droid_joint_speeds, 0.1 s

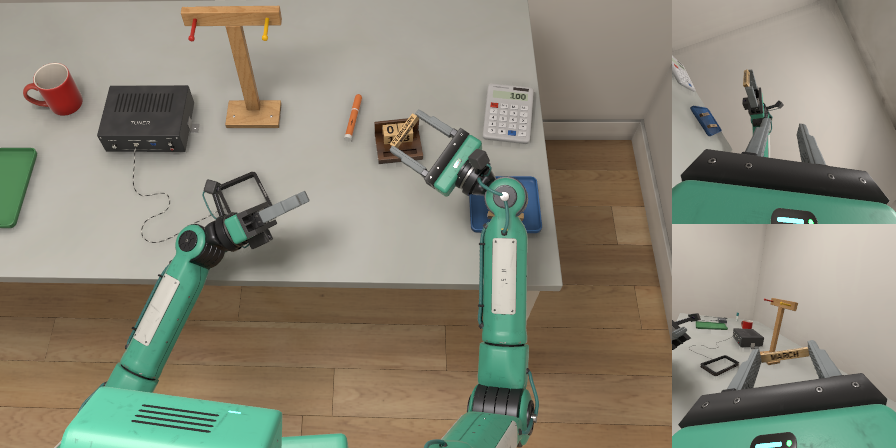R joints 29 24 5 89 -82 56 -82, 732 -298 223, 65 75 11, 66 -64 39, 69. L joints 29 6 -30 89 123 -45 152, 617 -90 207, 15 -90 40, -61 23 76, 40. Torso joints 550. Camera -61 -185 1286, 50 2 -87, -5 -100 -6

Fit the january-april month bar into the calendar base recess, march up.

[0.03, 0.13, -0.23, 0.16, -0.81, -0.27, 1.04, 0.46, -0.10, 0.12, 0.05, 0.15, 0.04, -0.03, 0.03, 0.64, 0.003]
